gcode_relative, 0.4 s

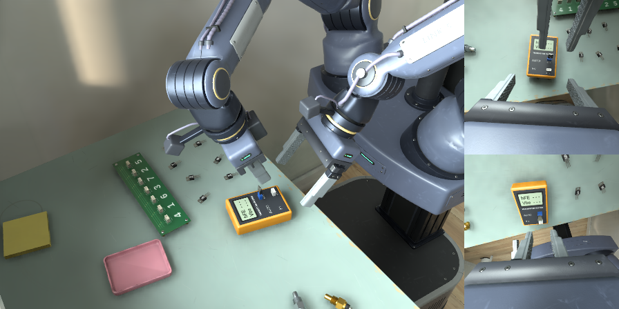R 471 87 906, -42 6 -91, -15 -99 0, 32. L 409 114 874, 52 -8 -85, -15 -99 0, 96. Camera 774 566 1511, -33 -62 -71, -88 47 -1

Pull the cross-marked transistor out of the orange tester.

T1 G91 G1 X-0.7 Y0.5 Z-14.3
T2 G91 G1 X16.1 Y-3.0 Z-29.0
